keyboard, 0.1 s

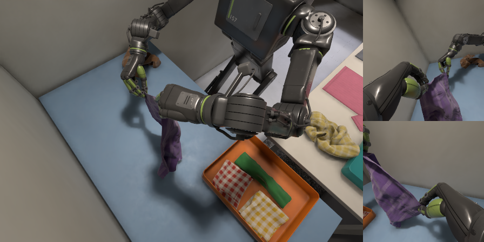R -108 597 420, 38 74 -55, -73 -12 -68, 0, tips 16 39 125, 24 49 125, 8 48 126, -10 43 56, -22 42 51. L -4 443 277, -22 93 30, 90 31 -32, 0, tips 16 -42 122, 23 -56 124, 6 -54 124, -10 -43 56, -22 -42 51. Base. Camera 830, 5 88 46, 100 -5 0

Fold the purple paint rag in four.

R> a6 r6 w4 i1 j2 L> a1 f2 s1 i1 q3
